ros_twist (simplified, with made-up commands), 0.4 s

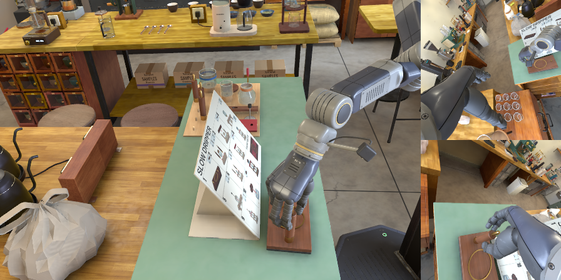R 586 201 1026, 0 0 -100, 88 48 0, 31, tips 15 24 124, 24 69 125, 6 70 125, -10 41 61, -22 40 55. L 361 369 1349, 0 0 -100, -100 0 0, 96, tips 15 12 123, 21 -106 124, 4 -106 125, -13 -107 122, -28 -104 102. Base. Camera 827 661 1613, -14 -79 -60, -97 24 -8

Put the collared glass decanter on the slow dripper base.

right_twist: {linear: {x: 0.000, y: -0.002, z: 0.027}, angular: {x: 0.00, y: 0.00, z: 0.00}}
right_gripper: {position: 0.031}
right_thumb: {thumb_x: 0.000, thumb_y: 0.000, thumb_z: 0.000}
right_index: {index_x: 0.000, index_y: 0.000, index_z: 0.000}
right_middle: {middle_x: 0.000, middle_y: 0.000, middle_z: 0.000}
right_ring: {ring_x: 0.000, ring_y: 0.001, ring_z: 0.002}
right_little: {little_x: -0.001, little_y: 0.000, little_z: 0.003}
left_twist: {linear: {x: 0.000, y: 0.000, z: 0.000}, angular: {x: 0.00, y: 0.00, z: 0.00}}
left_gripper: {position: 0.096}
left_thumb: {thumb_x: 0.000, thumb_y: 0.000, thumb_z: 0.000}
left_index: {index_x: 0.000, index_y: 0.000, index_z: 0.000}
left_middle: {middle_x: 0.000, middle_y: 0.000, middle_z: 0.000}
left_ring: {ring_x: 0.000, ring_y: 0.000, ring_z: 0.000}
left_little: {little_x: 0.000, little_y: 0.000, little_z: 0.000}
cmd_vel: {linear: {x: 0.000, y: 0.000}, angular: {z: 0.000}}
